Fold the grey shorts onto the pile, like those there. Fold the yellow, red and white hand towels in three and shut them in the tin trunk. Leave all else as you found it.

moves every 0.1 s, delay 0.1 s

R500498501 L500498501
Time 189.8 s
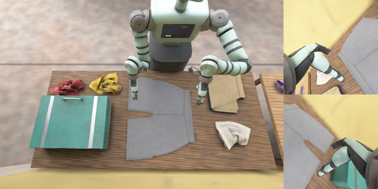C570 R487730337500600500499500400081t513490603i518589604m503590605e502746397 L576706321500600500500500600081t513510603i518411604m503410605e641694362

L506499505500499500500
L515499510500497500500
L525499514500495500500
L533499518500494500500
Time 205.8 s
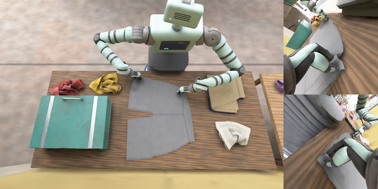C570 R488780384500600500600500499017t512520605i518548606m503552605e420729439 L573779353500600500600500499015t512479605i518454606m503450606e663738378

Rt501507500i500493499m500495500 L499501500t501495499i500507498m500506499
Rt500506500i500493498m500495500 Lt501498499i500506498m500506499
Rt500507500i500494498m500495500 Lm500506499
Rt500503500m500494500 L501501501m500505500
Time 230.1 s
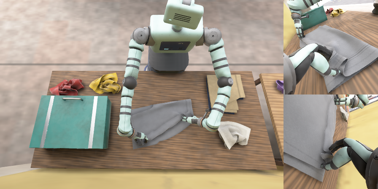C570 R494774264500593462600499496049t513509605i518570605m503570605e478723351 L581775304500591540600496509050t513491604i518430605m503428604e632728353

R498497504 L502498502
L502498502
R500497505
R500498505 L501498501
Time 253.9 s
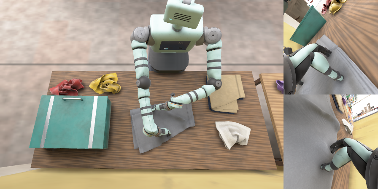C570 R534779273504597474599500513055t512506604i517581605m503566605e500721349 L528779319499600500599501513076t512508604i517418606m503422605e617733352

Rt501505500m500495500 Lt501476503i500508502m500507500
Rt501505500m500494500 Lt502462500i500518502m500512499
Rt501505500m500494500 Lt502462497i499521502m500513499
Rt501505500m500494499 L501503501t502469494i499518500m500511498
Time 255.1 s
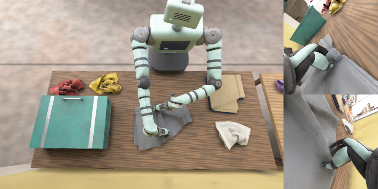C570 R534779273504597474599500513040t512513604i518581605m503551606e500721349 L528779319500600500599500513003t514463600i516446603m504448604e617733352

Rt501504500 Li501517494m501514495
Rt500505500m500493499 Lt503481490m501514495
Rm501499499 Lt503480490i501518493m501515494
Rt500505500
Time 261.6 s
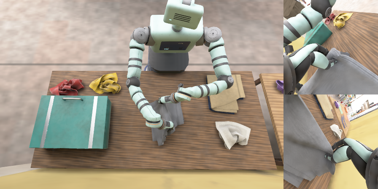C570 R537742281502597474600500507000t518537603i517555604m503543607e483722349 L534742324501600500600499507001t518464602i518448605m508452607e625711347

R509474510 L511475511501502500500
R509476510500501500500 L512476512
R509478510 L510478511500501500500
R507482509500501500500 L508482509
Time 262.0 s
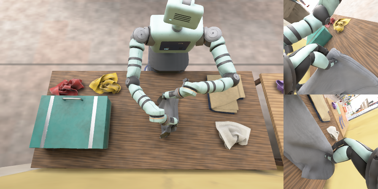C570 R541732284501597474600501505000t518537603i517555604m503543607e483717348 L539732328500600500600500505001t518464602i518448605m508452607e629705348

R505487507 L507487508500501499500
R503493504 L504493505
L501497502
R500498501
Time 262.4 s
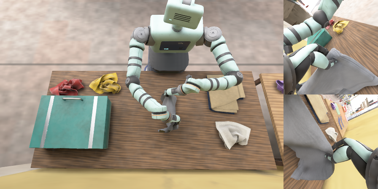C570 R543729286501597474600501505000t518537603i517555604m503543607e483716348 L541729330501600500600499504001t518464602i518448605m508452607e631703348

hold
hold
R500499502500501500500
hold
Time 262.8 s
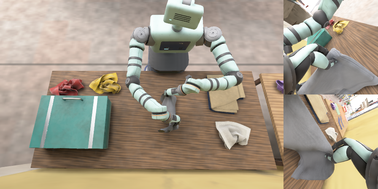C570 R543729286501597474600501505000t518537603i517555604m503543607e483716348 L541729330501600500600499504001t518464602i518448605m508452607e631703348

L499498502
hold
hold
hold
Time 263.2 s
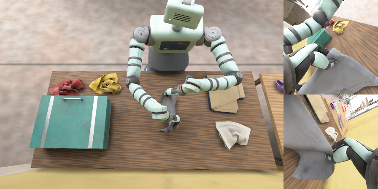C570 R543729286500597474600501504000t518537603i517555604m503543607e483716348 L540729330501600500600499504001t518464602i518448605m508452607e631702348

hold
hold
hold
hold
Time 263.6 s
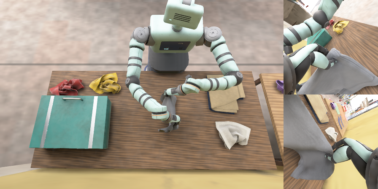C570 R543729286500597474600501504000t518537603i517555604m503543607e483716348 L540729330501600500600499504001t518464602i518448605m508452607e631703348

hold
hold
hold
hold
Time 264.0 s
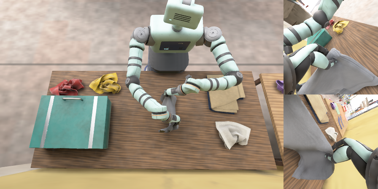C570 R543729286500597474600501504000t518537603i517555604m503543607e483716348 L540729330501600500600499504001t518464602i518448605m508452607e631703348

hold
hold
R504492503 L505493503
R509485505 L511487505
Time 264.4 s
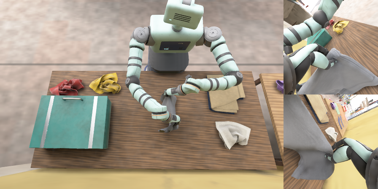C570 R543729286500597474600501504000t518537603i517555604m503543607e483716348 L541729330501600501600499504001t518464602i518448605m508452607e631703348

R514480507 L516481508500501501500t499475486
R517478509500501499500 L518478509
R518478510 L519478509
R518479510500501500500 L520479510500501500500
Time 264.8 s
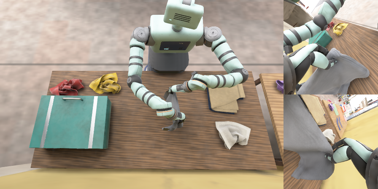C570 R551720289501597474600500503000t518537603i517555604m503543607e487710347 L549720333500600500600500503001t518464602i518448605m508452607e639697351

R518481510 L520481510
R519482510500501500500 L520483510
R519484511 L520485511500501500500
R519486512500501499500 L521486512
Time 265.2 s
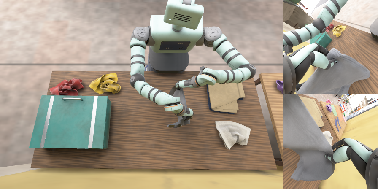C570 R559713293500597474600500502000t518537603i517555604m503543607e492705346 L558713337500600500600500502001t518464602i518448605m508452607e647694355

R520488512 L521488512
R520489512 L521491512
R519492512 L521492512500501500500
R520492513500501500500 L521492513
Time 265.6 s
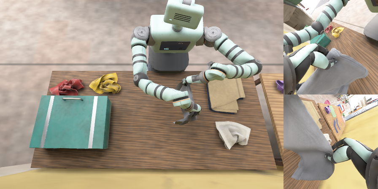C570 R568709297501597474600500502000t518537603i517555604m503543607e497702346 L568709342499600500600501501001t518464602i518448605m508452607e655692361

R520492514 L521492513
R520493515 L522493514
R521493515 L522494515
R521494515 L522494515501501499500
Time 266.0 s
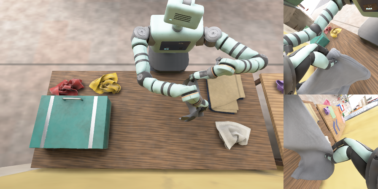C570 R578706303500597475600500501000t518537603i517555604m503543607e503700347 L578707347499600499600501501001t518464602i518448605m508452607e664690369

R521494515 L522495515
R521495516500501499500 L522495516
R520496516 L522496515
R519497515 L520497514
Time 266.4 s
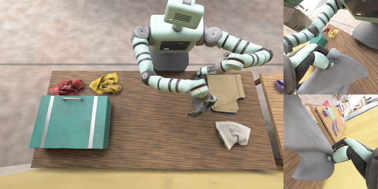C570 R588705309500597475600500500000t518537603i517555604m503543607e509698348 L588705354500600500600500500001t518464602i518448605m508452607e672688380

R515497512 L515497512500501500500
R510497509 L510497509
R504498505 L505498505
hold
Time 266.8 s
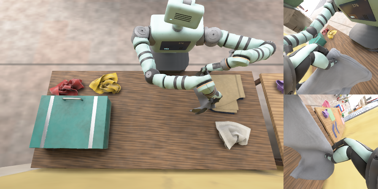C570 R593705313500597474600500500000t518537603i517555604m503543607e512697349 L594705357499600500600501499001t518464602i518448605m508452607e676687387

hold
hold
hold
hold
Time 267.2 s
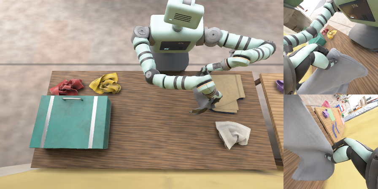C570 R593705313501597475600499500000t518537603i517555604m503543607e512697349 L594705357500600500600500499001t518464602i518448605m508452607e676687387

R498497502
hold
R498498502
hold
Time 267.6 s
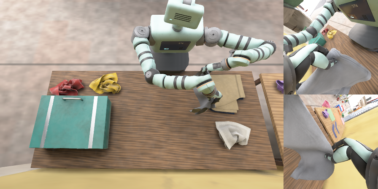C570 R593705313501597475600499500000t518537603i517555604m503543607e512697348 L594705357500600500600500499001t518464602i518448605m508452607e676687387

hold
hold
hold
hold
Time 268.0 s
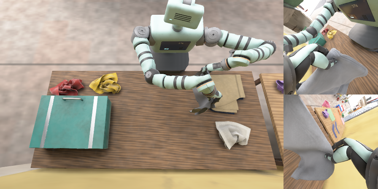C570 R593705313501597475600499500000t518537603i517555604m503543607e512697348 L594705357500600500600500499001t518464602i518448605m508452607e676687387

hold
hold
hold
hold
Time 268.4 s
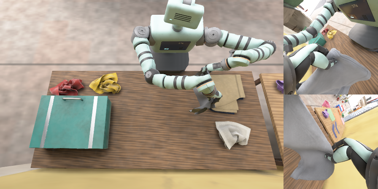C570 R593705313501597475600499500000t518537603i517555604m503543607e512697348 L594705357500600500600500499001t518464602i518448605m508452607e676687387

hold
hold
hold
hold
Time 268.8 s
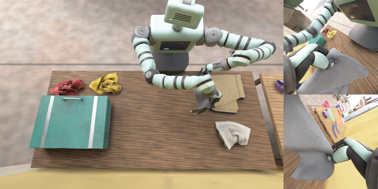C570 R593705313501597475600499500000t518537603i517555604m503543607e512697348 L594705357500600500600500499001t518464602i518448605m508452607e676687387

hold
hold
hold
hold
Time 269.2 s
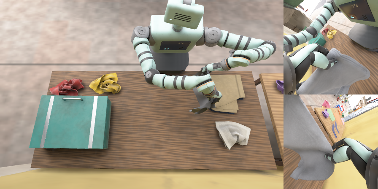C570 R593705313501597475600499500000t518537603i517555604m503543607e512697348 L594705357500600500600500499001t518464602i518448605m508452607e676687387

hold
hold
hold
hold
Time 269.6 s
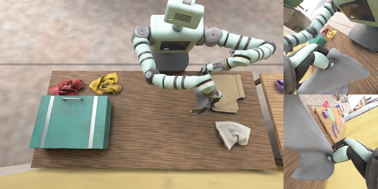C570 R593705313501597475600499500000t518537603i517555604m503543607e512697348 L594705357500600500600500499001t518464602i518448605m508452607e676687387

hold
hold
hold
hold
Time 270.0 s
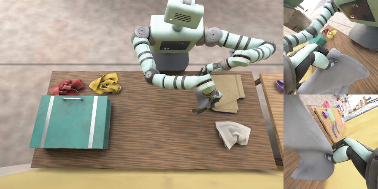C570 R593705313501597475600499500000t518537603i517555604m503543607e512697348 L594705357500600500600500499001t518464602i518448605m508452607e676687387

hold
hold
hold
hold
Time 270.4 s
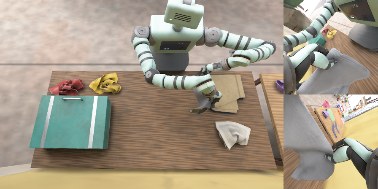C570 R593705313501597475600499500000t518537603i517555604m503543607e512697348 L594705357500600500600500499001t518464602i518448605m508452607e676687387

hold
hold
hold
B499504500
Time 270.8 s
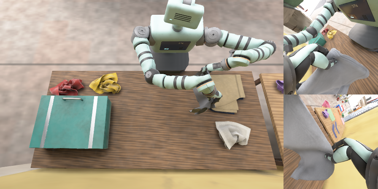C570 R593705313501597475600499500000t518537603i517555604m503543607e512697348 L594705357500600500600500499001t518464602i518448605m508452607e676687387

B498511500
B497520500
L503499503 B495530500
B493539500
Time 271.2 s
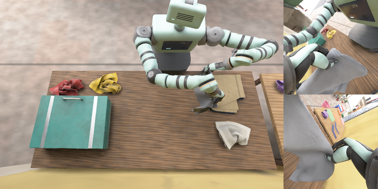C570 R600705314501597475600499500000t518537603i517555604m503543607e520697350 L601705358500600500600500499001t518464602i518448605m508452607e685687389

B492546500
B491552500
B490557500
B490562500
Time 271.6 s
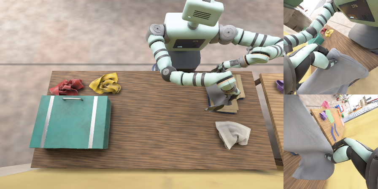C570 R624705318501597475600499500000t518537603i517555604m503543607e543697354 L624705362500600500600500499001t518464602i518448605m508452607e707687393

L500498501 B489565500
B489567500
B489567500
B489566500
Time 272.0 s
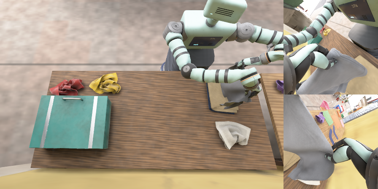C570 R650705322500597475600499500000t518537603i517555604m503543607e565697357 L650705366499600500600501499001t518464602i518448605m508452607e729687396

B489563500
B490560500
B491555500
B492549499
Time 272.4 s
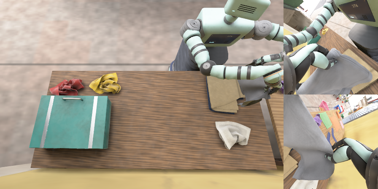C570 R680705327500597474600500500000t518537603i517555604m503543607e598697362 L681705371499600500600501499001t518464602i518448605m508452607e763687401

B493541500
B494534500
B495525500
B497516500
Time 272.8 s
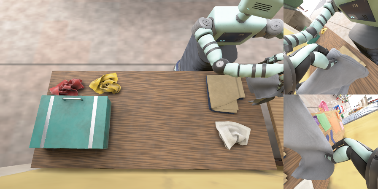C570 R696705329500597475600500500000t518537603i517555604m503543607e614697365 L697705374499600500600501499001t518464602i518448605m508452607e778687403

hold
hold
hold
hold
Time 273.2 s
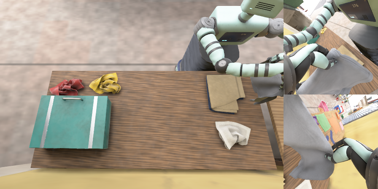C570 R696705329501597475600499500000t518537603i517555604m503543607e615697365 L697705374500600500600500499001t518464602i518448605m508452607e780687403

hold
hold
hold
hold
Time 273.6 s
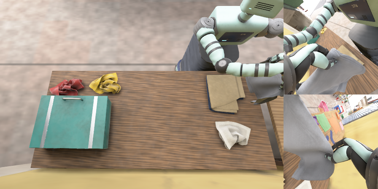C570 R697705330500597474600500500000t518537603i517555604m503543607e616697365 L698705374499600500600501499001t518464602i518448605m508452607e780687404

hold
hold
hold
hold
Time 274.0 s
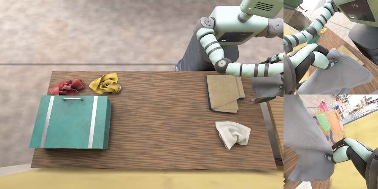C570 R697705330501597475600499500000t518537603i517555604m503543607e616697365 L697705374500600500600500499001t518464602i518448605m508452607e780687404

hold
hold
hold
hold
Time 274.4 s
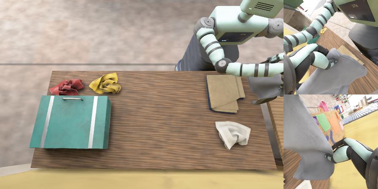C570 R697705330501597475600499500000t518537603i517555604m503543607e616697365 L698705374500600500600500499001t518464602i518448605m508452607e780687404

R499498502
hold
hold
hold
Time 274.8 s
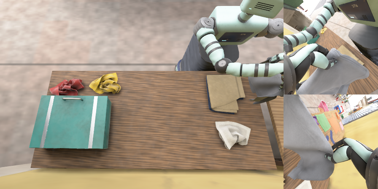C570 R697705330501597475600499500000t518537603i517555604m503543607e616697365 L698705374500600500600500499001t518464602i518448605m508452607e780687404

hold
hold
hold
hold
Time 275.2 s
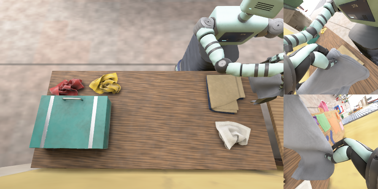C570 R697705330501597475600499500000t518537603i517555604m503543607e616697365 L698705374500600500600500499001t518464602i518448605m508452607e780687404

hold
hold
hold
hold
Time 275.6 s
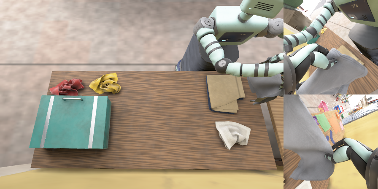C570 R697705330501597475600499500000t518537603i517555604m503543607e616697365 L698705374500600500600500499001t518464602i518448605m508452607e780687404

hold
hold
hold
hold
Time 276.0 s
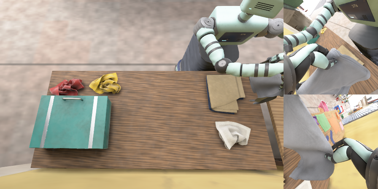C570 R697705330501597475600499500000t518537603i517555604m503543607e616697365 L698705374500600500600500499001t518464602i518448605m508452607e780687404

hold
hold
hold
hold
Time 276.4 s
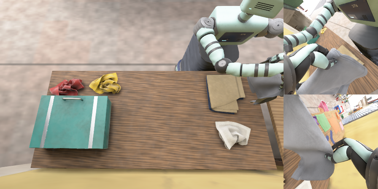C570 R697705330501597475600499500000t518537603i517555604m503543607e616697365 L698705374500600500600500499001t518464602i518448605m508452607e780687404

hold
hold
hold
hold
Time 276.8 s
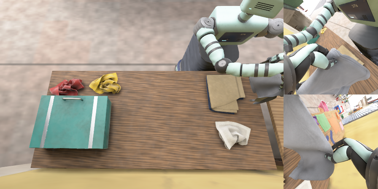C570 R697705330501597475600499500000t518537603i517555604m503543607e616697365 L698705374500600500600500499001t518464602i518448605m508452607e780687404

hold
hold
hold
hold
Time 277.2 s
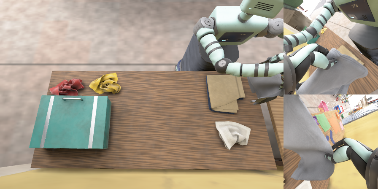C570 R697705330501597475600499500000t518537603i517555604m503543607e616697365 L698705374500600500600500499001t518464602i518448605m508452607e780687404

hold
hold
hold
hold
